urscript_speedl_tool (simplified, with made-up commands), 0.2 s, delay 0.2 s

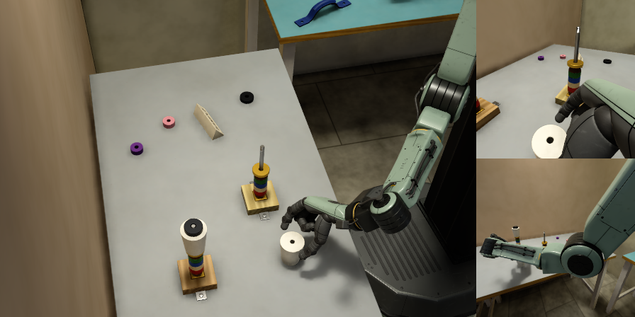R 145 1349 877, -52 82 -24, -42 0 91, 47, tips 19 11 148, 20 101 150, 8 53 90, -14 48 80. Camera 2228, 1 77 64, 100 -1 0

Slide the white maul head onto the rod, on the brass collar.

speedl(in_tool([-0.006, -0.002, 0.013, 0.00, 0.00, 0.00]), a=5)
rq_move(195)
set_thumb([0.002, 0.034, 0.000])
set_index([0.003, -0.031, 0.000])
set_middle([0.000, 0.000, 0.000])
set_ring([0.000, 0.000, 0.000])
